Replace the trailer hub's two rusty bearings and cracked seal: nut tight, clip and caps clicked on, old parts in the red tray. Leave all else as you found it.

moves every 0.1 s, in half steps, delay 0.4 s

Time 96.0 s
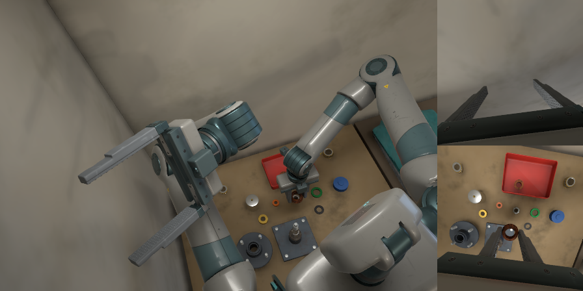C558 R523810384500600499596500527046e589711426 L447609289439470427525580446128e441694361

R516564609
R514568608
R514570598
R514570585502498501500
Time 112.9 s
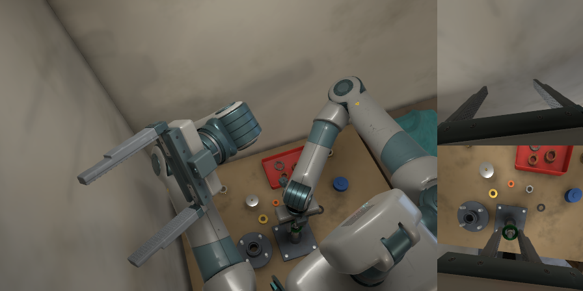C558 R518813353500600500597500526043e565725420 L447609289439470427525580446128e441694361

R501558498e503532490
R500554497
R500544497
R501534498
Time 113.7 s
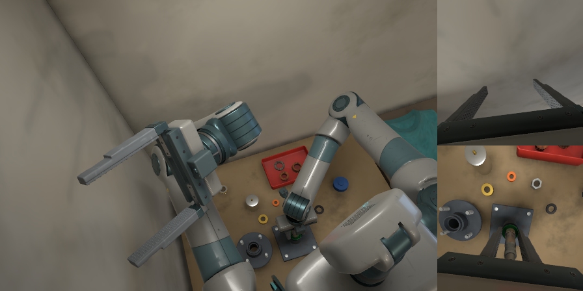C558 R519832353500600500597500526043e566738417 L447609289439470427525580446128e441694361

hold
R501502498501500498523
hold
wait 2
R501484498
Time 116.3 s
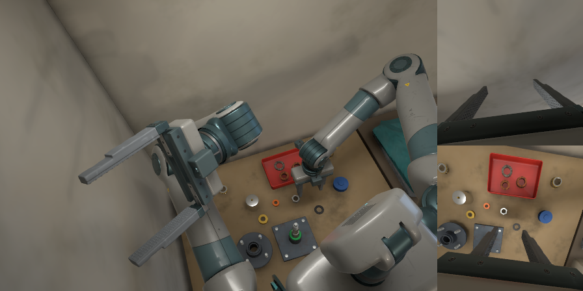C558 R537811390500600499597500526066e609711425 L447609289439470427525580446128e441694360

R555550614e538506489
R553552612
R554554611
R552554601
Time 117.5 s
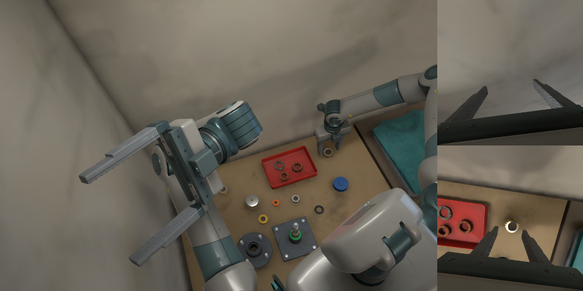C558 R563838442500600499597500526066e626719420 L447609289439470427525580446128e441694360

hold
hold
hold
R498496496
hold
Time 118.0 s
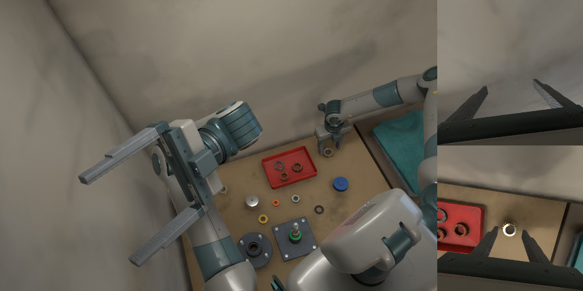C558 R563839443500600500597500526066e626720420 L447609289439470427525580446128e441694360

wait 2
R497514498
R497530498
R497538498
R498534499
R500520497
R500508497502500501500
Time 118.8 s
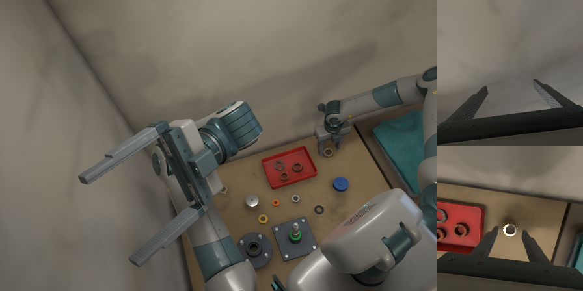C558 R563841443500600500597500526066e625721420 L447609289439470427525580446128e441694360

R500500497
hold
hold
R500498497500500500460
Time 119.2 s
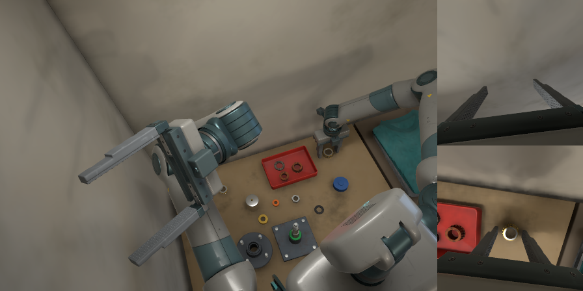C558 R562846443500600500597500526066e624724420 L447609289439470427525580446128e441694360

R500498497500500500460
R500498497500500500460e490498503
R500496497500500500490
R500494497500500500490
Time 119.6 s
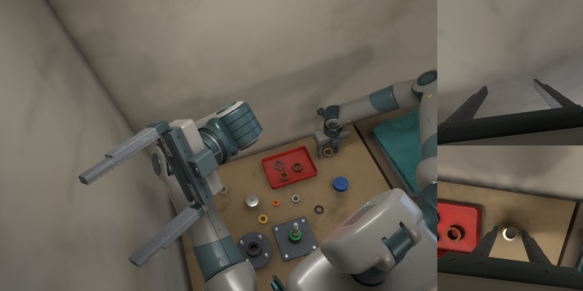C558 R562846443500600500597500526046e624724420 L447609289439470427525580446128e441694360

R498480496500500500490
R496464492
R486446472
R474438445
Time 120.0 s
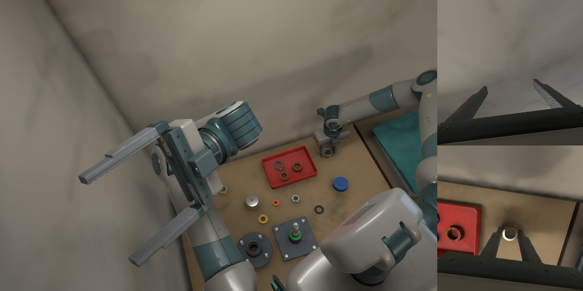C558 R562846443500600500597500526043e624723420 L447609289439470427525580446128e441694360

R461434418
R454432405
R451436396e480472510
R449438394e472478511
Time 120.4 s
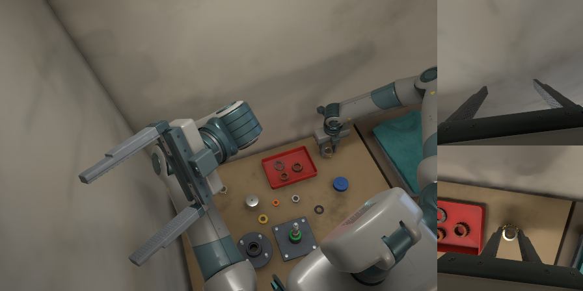C558 R561839439500600500597500526043e626719420 L447609289439470427525580446128e441694360

R449442392e463482512
R447442390
R447444390
R448444389
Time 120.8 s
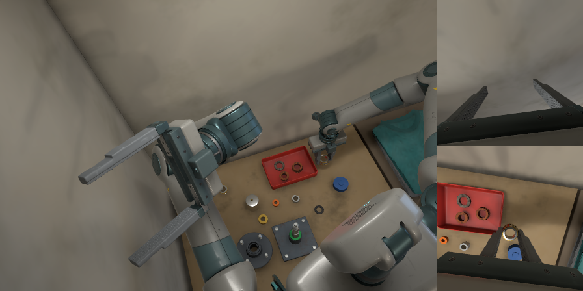C558 R552828423500600501597500526043e624714421 L447609289439470427525580446128e441694360

R448446389
R447448388
R447450388e408494513
R447452388
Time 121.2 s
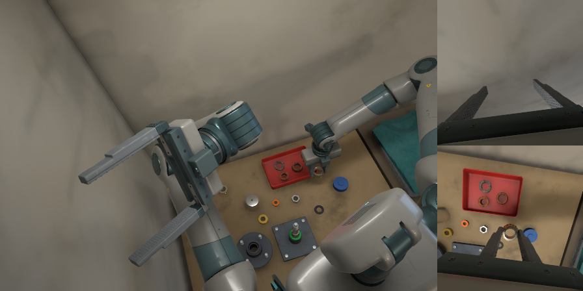C558 R543818404500600500597500526043e617713423 L447609289439470427525580446128e441694360

R447452388
R445456386
R445458386
R448462389
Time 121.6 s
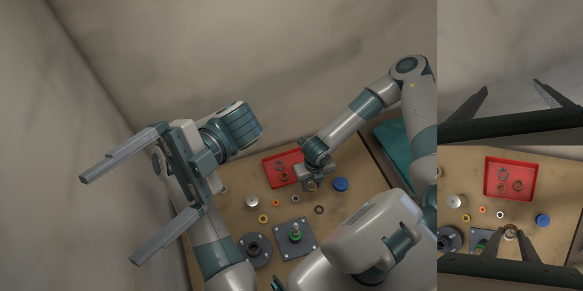C558 R534810385500600500597500526043e602712426 L447609289439470427525580446128e441694361

R453470400e379506482
R460480413e394504481
R471492436e422508481
R481502456
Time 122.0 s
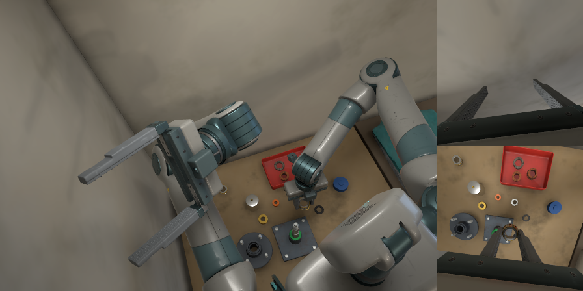C558 R525803366500600500597500526043e580713425 L447609289439470427525580446128e441694361

hold
R497502490
hold
hold
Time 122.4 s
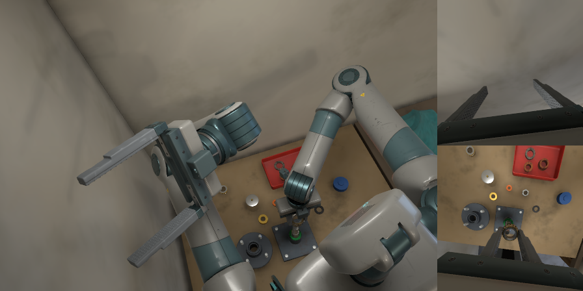C558 R519801354500600500597500526043e564715422 L446609289439470427525580446128e441694361

hold
hold
hold
R501500498
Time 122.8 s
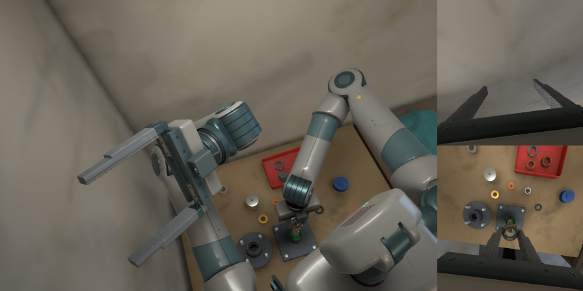C558 R518801353500600500597500526043e563716422 L447609289439470427525580446128e441694361

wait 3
R502512497
R502530497
R502548497
R501558498
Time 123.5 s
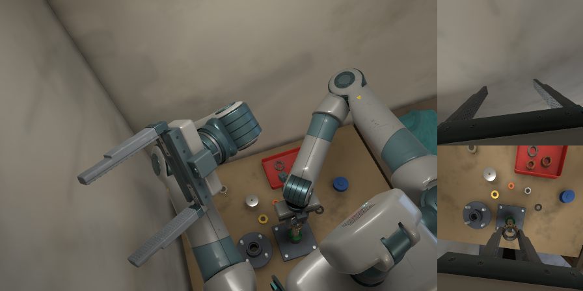C558 R518801353500600500597500526043e563716422 L447609289439470427525580446128e441694361

R501564498
R501566498
R501566498
R501564498
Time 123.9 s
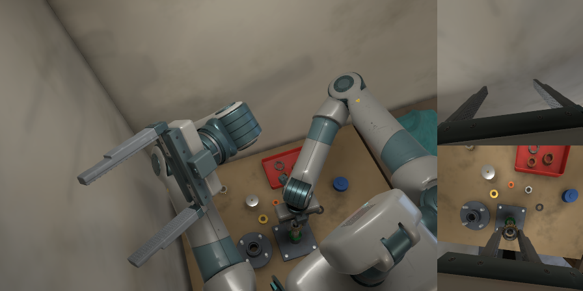C558 R519808352500600500597500526043e564722421 L447609289439470427525580446128e441694361

R501564498
R501562498e504538488
R501552498
R501538498
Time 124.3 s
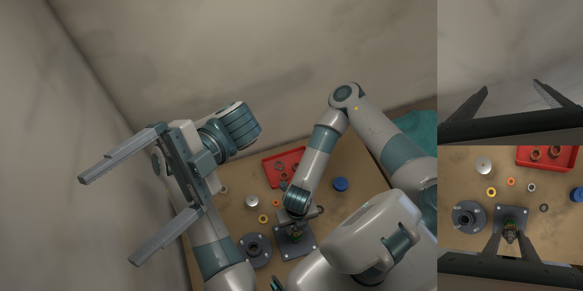C558 R519820353500600500597500526043e565731419 L447609289439470427525580446128e441694361

R501520498
R501508498
hold
hold
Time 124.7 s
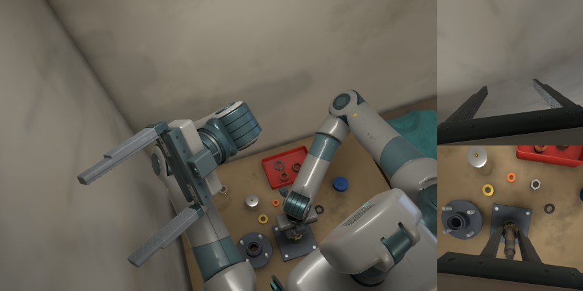C558 R519830353500600500597500526043e566737418 L447609289439470427525580446128e441694361

hold
R501502498500500500534
hold
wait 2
R501486498
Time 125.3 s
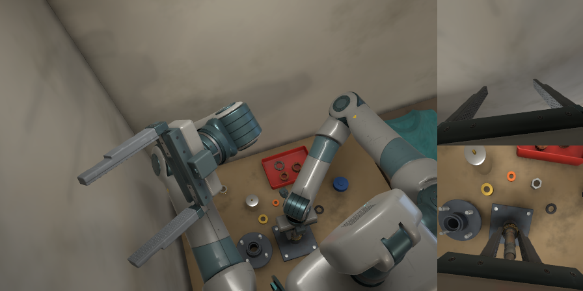C558 R519831353500600500597500526043e566738417 L447609289439470427525580446128e441694360

R501468498
R501438498
R500410497
R500390497
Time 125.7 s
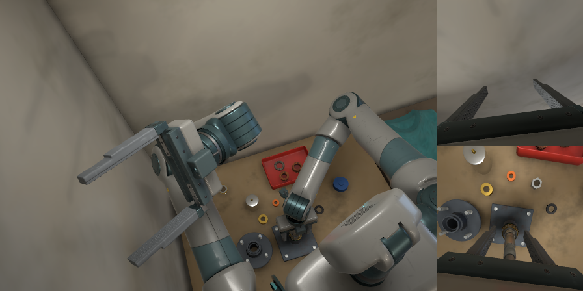C558 R519832353500600500597500526077e566738417 L447609289439470427525580446128e441694360

R500384497
R500394497e489420512
R495412496e485430506
R477438490e471448498
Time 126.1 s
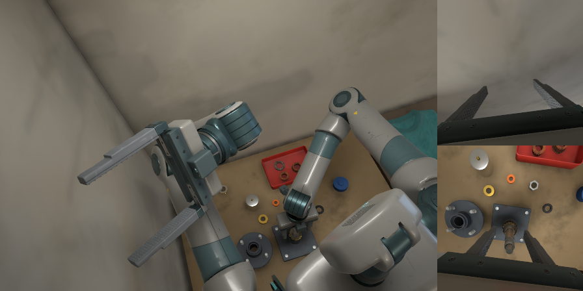C558 R519820353500600500597500526077e565729420 L447609289439470427525580446128e441694360

R448464483e448470486
R418492476
R396516469
R388536466
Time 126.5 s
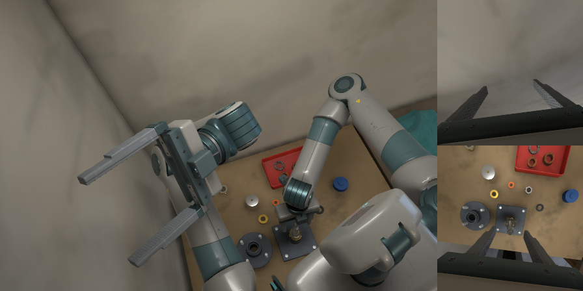C558 R518803352500600500597500526077e562717421 L447609289439470427525580446128e441694360

R388550466
R397564470
R409578472
R427584478
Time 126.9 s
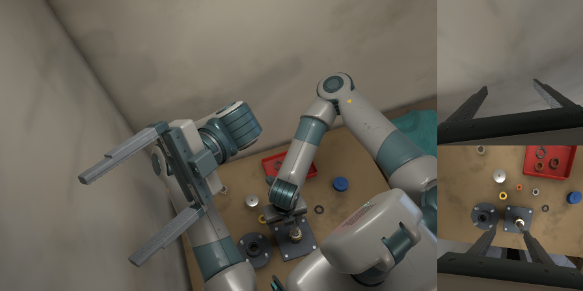C558 R504802349501600500597500526077e548718416 L447609289439470427525580446128e441694361

R446582485
R467570490
R484556495
R494536498
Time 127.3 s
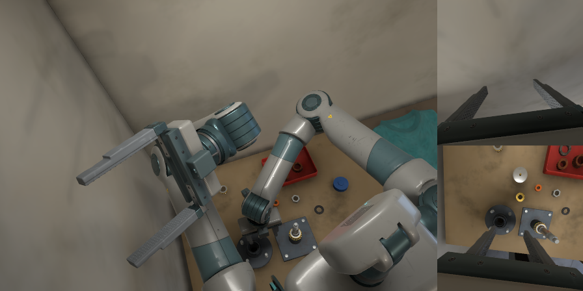C558 R486814344501600499597499526077e536727407 L446609289439470427525580446128e441694361

R501518498
R503504500502500501500
hold
hold
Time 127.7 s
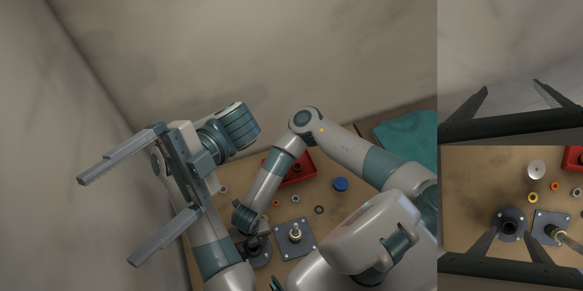C558 R480826342501600500597499526077e533734403 L446609289439470427525580446128e441694361

hold
hold
R501512498
R500524497
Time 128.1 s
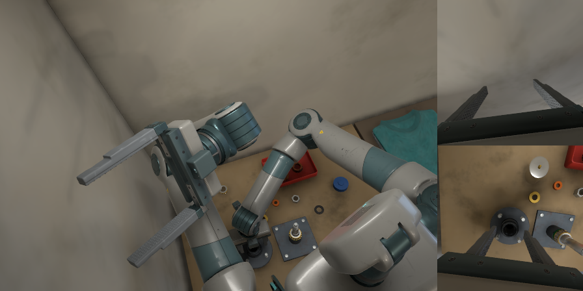C558 R480827342500600500597500526077e533735403 L447609289439470427525580446128e441694361

R500538497
R500542497
R501538498
R503530500
R503516500
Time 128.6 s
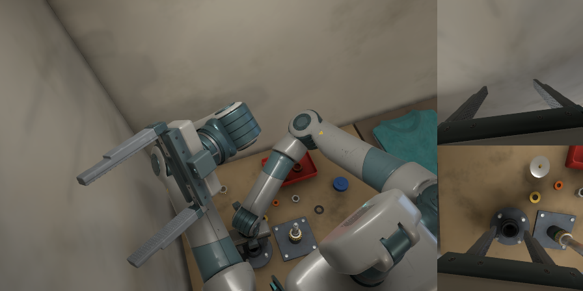C558 R480830342500600500597500526077e533737402 L447609289439470427525580446128e441694360

hold
hold
hold
hold
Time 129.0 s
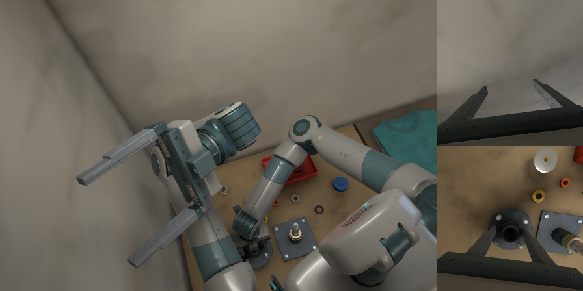C558 R480836342500600500597500526077e533741400 L446609289439470427525580446128e441694361

hold
hold
R503498500
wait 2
R501498498500500500460
R501498498500500500460
R501498498500500500460
R503498500500500500490
R503486500500498500490
